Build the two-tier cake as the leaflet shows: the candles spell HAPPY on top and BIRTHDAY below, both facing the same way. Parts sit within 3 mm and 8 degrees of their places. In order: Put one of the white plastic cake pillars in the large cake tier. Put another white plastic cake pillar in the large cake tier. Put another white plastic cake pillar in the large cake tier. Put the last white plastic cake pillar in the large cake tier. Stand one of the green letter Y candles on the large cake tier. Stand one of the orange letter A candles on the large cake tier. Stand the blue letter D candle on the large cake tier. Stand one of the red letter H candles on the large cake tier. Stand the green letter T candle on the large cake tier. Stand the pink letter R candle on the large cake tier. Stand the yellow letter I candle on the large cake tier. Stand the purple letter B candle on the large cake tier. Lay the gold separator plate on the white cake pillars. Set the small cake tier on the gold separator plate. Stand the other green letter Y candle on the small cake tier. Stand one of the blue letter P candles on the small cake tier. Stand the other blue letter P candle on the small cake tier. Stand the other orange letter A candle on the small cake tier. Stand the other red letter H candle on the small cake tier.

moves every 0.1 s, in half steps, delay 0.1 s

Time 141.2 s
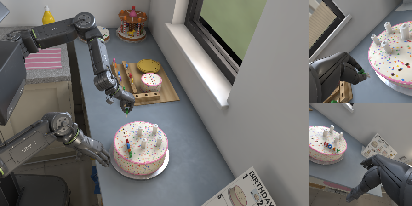C543 R470701389500600500600500501080t513490603i518589604m503590605r489590602l476588586e398657330 L495725470502600501404503473000t513470604i513453606m506463556r492465550l482466546e442654525

L507490361e524510372
L505498380
L503512411
L500520445
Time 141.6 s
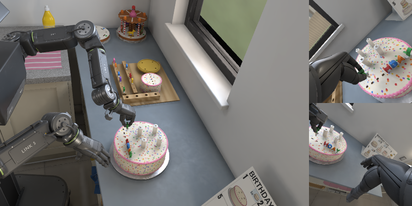C543 R470701389500600500600500501080t513490603i518589604m503590605r489590602l476588586e398657330 L497724448503600501404503473000t513470604i513453606m506463556r492465550l482466546e445656507

L501518475
L498512492
hold
L498500502500500498500
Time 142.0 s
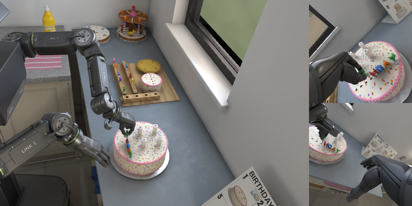C543 R470701390500600500600500501080t513490603i518589604m503590605r489590602l476588586e398657330 L497727443503600501404503473000t513470604i513453606m506463556r492465550l482466546e446658503

hold
hold
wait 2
L497498505
L497498507
